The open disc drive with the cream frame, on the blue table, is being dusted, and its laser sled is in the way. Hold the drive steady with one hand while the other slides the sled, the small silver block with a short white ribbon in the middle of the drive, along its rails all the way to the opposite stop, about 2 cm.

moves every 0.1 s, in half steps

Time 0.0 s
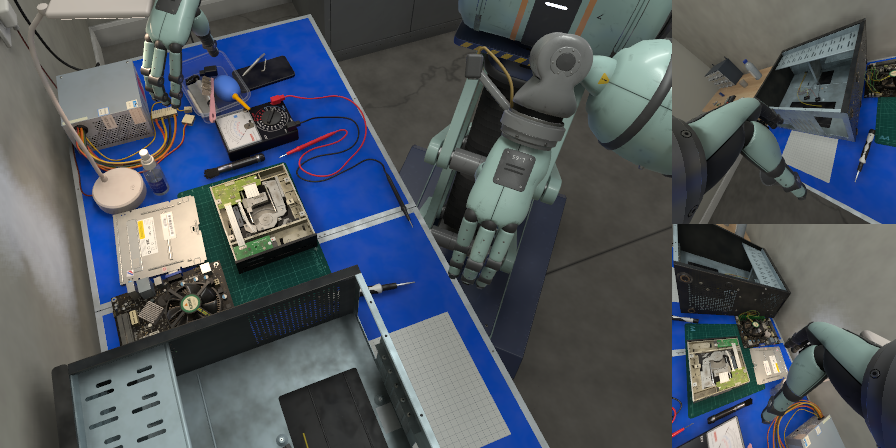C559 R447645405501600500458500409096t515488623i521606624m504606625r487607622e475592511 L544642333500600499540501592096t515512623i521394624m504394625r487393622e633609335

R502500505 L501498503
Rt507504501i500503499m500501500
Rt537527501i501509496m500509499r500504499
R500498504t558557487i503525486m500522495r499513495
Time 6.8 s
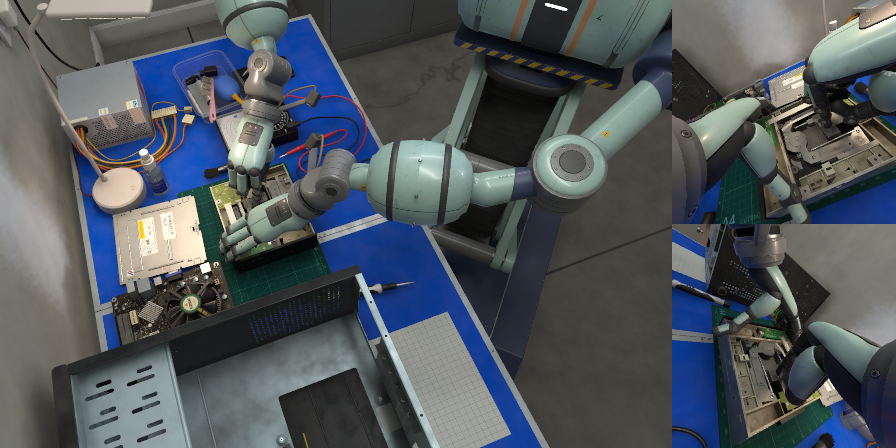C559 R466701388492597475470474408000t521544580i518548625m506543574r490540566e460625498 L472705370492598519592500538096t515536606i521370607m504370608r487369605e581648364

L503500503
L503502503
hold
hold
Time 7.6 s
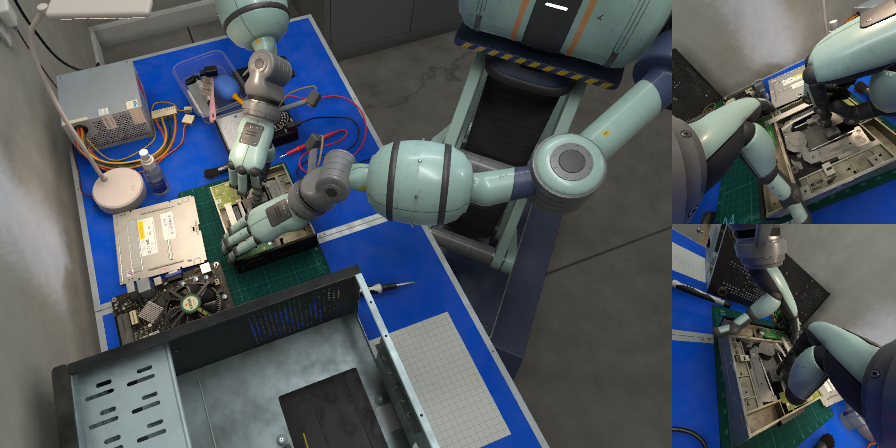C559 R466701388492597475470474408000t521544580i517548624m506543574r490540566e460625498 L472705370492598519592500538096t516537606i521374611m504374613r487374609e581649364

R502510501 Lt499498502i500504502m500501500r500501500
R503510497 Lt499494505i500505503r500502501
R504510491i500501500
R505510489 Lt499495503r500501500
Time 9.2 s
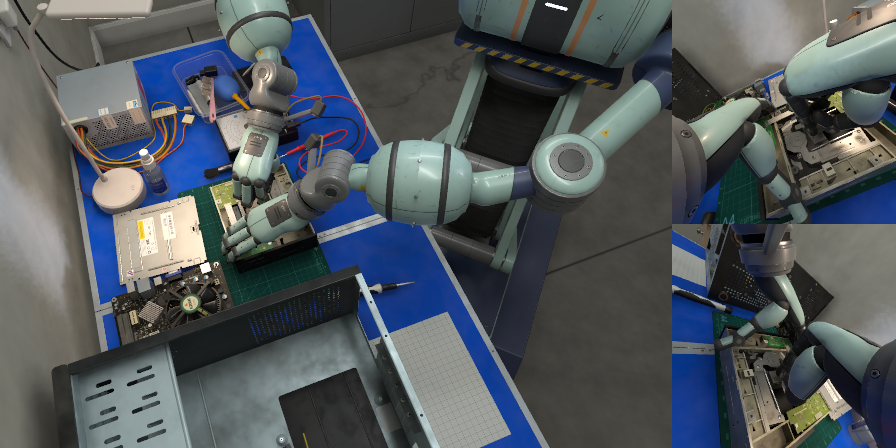C559 R468701382492597475470474408000t521544580i518546624m506543574r490540566e459631494 L472705370493598519592499538096t516536607i521374610m504374612r487373608e581649364

R503478503i499506502 L505476504t500500499i500499500m500499500r500499500
R503448508i499504501 L507450505t500500499i500499499m500499499r501499499
R507426518i500502501 L512428507i500498498r501499499
R513418530i500499500 L519418511i500496496m500497496r500497497e509460480
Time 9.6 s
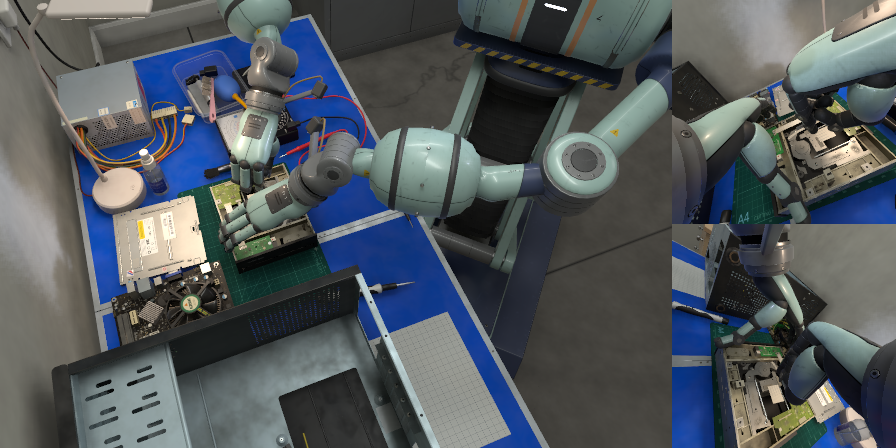C559 R469689384492597475470474408000t521544580i517550625m506543574r490540566e460625497 L473694371492598519592500538096t516536606i521372609m504373611r488372607e583644361

R516418538i500498500 L525418513i500497497m500497497
R518428543 L531426514m500497498
R519442546 L533438515
R516460538 L527454512
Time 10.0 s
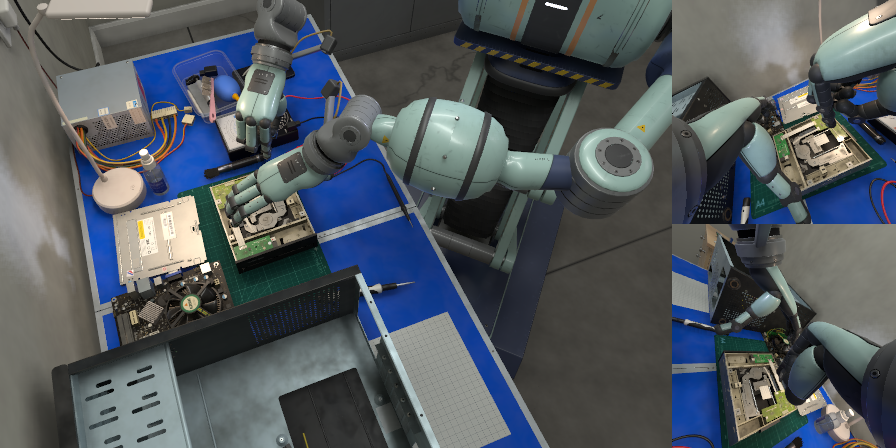C559 R473674393492596475470474408000t521544580i517548624m506543574r490540566e466609506 L479678373492598518592501538096t516536606i521370607m504370608r488369604e587635355

R510478526 L520474509t499500500
R505492513 L510488507
hold
R500500504
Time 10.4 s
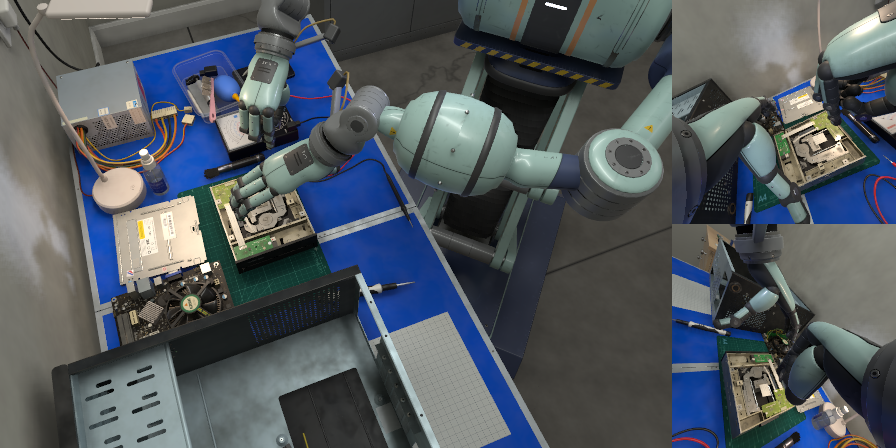C559 R474673395492597475470474408000t521544580i517548624m506543574r490540566e469605509 L481676374492598519592500538096t515536606i521370607m504370608r488369604e589634353

hold
hold
hold
hold
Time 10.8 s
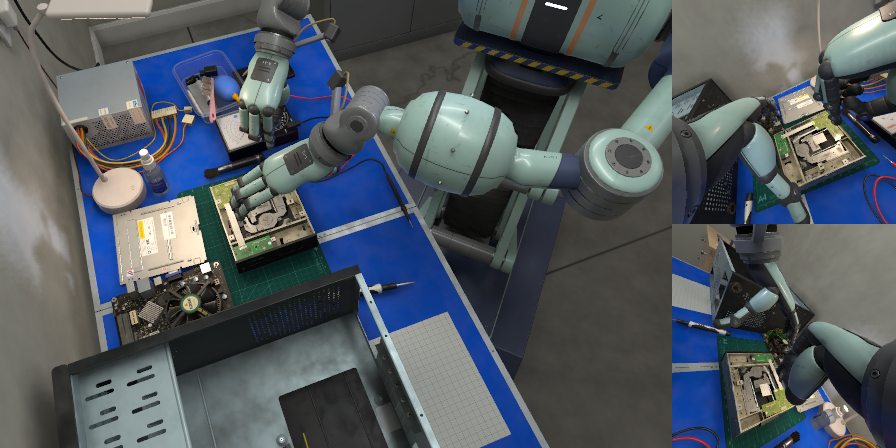C559 R474672395492597475470474408000t521544580i517548624m506543574r490540566e469605509 L481676374492598519592500538096t515536606i521370607m504370608r488369604e589634353

hold
hold
hold
hold
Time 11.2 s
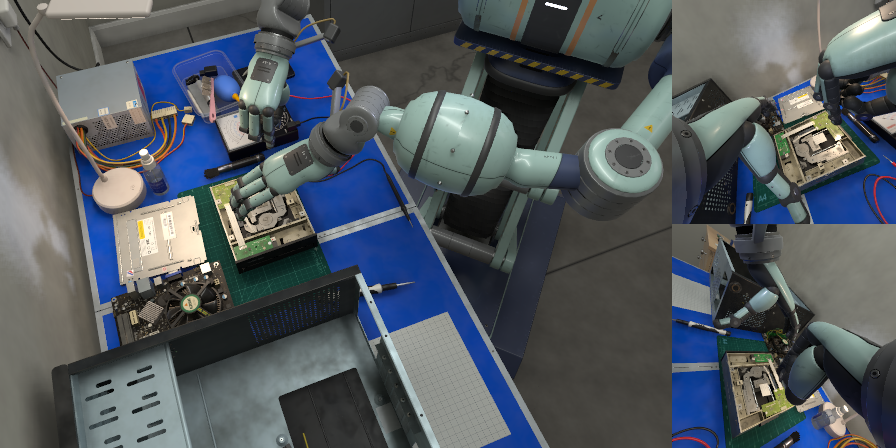C559 R474672395492597475470474408000t521544580i517548624m506543574r490540566e469605509 L481676374492598519592500538096t515536606i521370607m504370608r488369604e589634353

hold
hold
hold
hold
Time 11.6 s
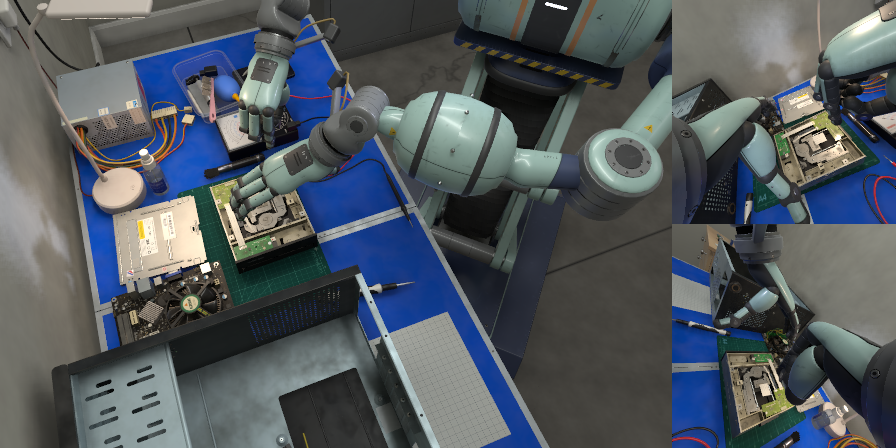C559 R474673395492597475470474408000t521544580i517548624m506543574r490540566e469605509 L481676374492598519592500538096t515536606i521370607m504370608r488369604e589634353

hold
hold
hold
hold
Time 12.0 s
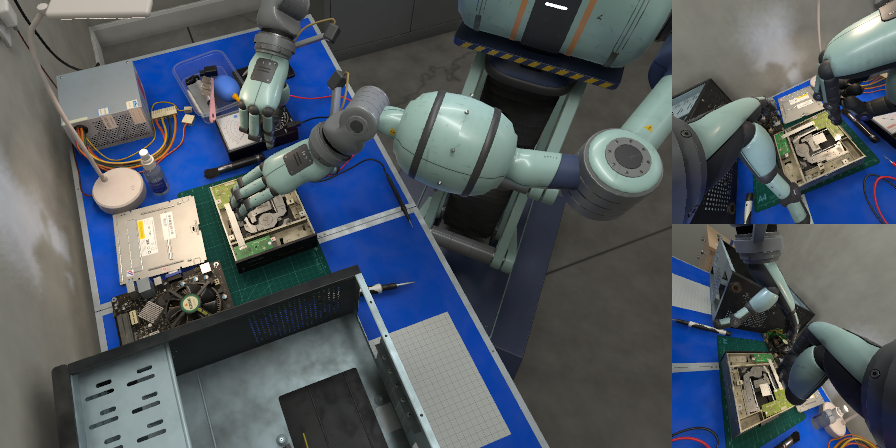C559 R474673395492597475470474408000t521544580i517548624m506543574r490540566e469605509 L481676374492598519592500538096t515536606i521370607m504370608r488369604e589634353

done
